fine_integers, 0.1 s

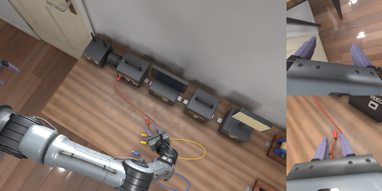R 267 -565 937, 53 56 -63, 72 -69 0, 34. L 253 206 983, 4 -33 -94, -79 57 -23, 94. Base. Camera 90 -600 2110, 26 11 -96, 36 -93 -1
26743,-56508,93677,-23571,-10057,-11215,3355,25253,20599,98294,13239,-26850,4769,9400,0,0,0

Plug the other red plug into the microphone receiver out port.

26571,-56896,93378,-23561,-10093,-11207,3355,25260,20620,98290,13240,-26853,4765,9400,25,-2,4
